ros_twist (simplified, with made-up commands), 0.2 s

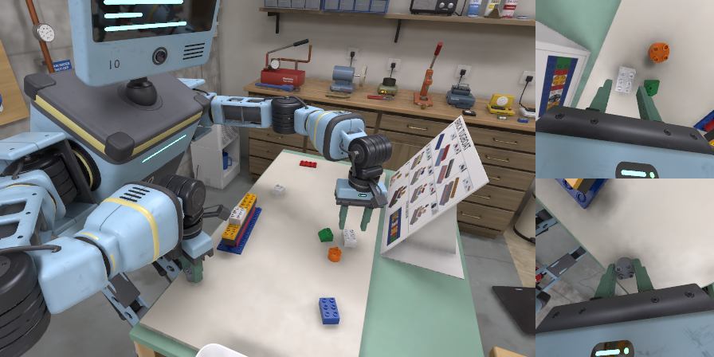R 338 -172 29, 0 -1 -100, 93 -38 0, 30. L 649 89 69, -1 0 -100, -95 -30 1, 44. Base. Camera 661 -563 571, -30 80 -52, 93 37 3

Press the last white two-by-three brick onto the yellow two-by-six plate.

right_twist: {linear: {x: 0.000, y: 0.006, z: 0.066}, angular: {x: -0.01, y: 0.00, z: 0.04}}
right_gripper: {position: 0.000}
left_twist: {linear: {x: 0.000, y: 0.000, z: 0.000}, angular: {x: 0.00, y: 0.00, z: 0.00}}
left_gripper: {position: 0.044}
cmd_vel: {linear: {x: 0.000, y: 0.000}, angular: {z: 0.00}}
